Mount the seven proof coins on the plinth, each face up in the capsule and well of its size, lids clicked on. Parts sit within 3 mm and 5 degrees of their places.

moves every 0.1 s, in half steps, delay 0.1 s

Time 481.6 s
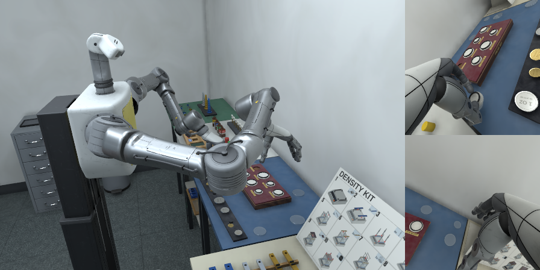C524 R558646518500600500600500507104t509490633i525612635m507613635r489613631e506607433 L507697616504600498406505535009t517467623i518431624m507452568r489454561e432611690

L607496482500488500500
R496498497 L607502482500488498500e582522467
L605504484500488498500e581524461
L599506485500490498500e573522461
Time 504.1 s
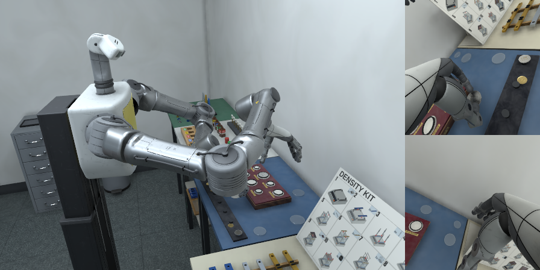C524 R558646518500600500600500507104t509490633i525612635m507613635r489613631e506607433 L522697538501600497406502535015t516470623i518428624m507451568r489454560e488644637

L604498541502488498500t501483494e511472506
L602504541502488500500t501483494e510480500
L602506541502490498500t501483494e511482494
L594510539500490498500t501483494e513486488
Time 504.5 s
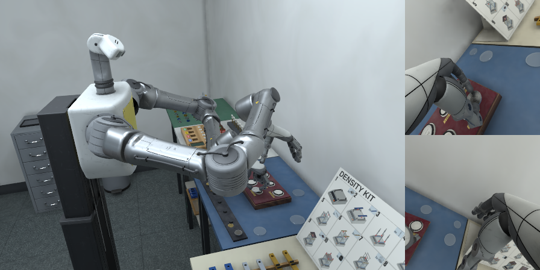C524 R558647518500600500600500507104t509490633i525612635m507613635r489613631e506607433 L544696546500600499404501527015t516470623i518428624m507451568r489454560e491637639

L585510535500490498500t501483494
L562508525500492498500t501483494
L540506516t501483494
L519504508500498498500t501483494
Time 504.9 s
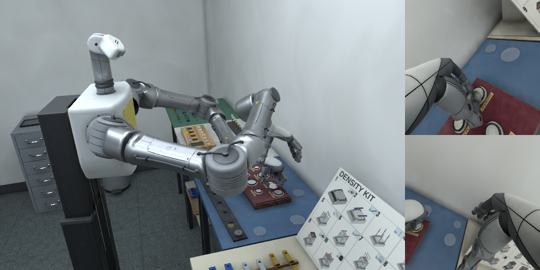C524 R558647518500600500600500507104t509490633i525612635m507613635r489613631e506607433 L562698553500600499402500521015t516470622i518428624m507451568r489454560e493634637

L509500504t501483494
L504500503t501483494
Lt501483494
Lt500483494
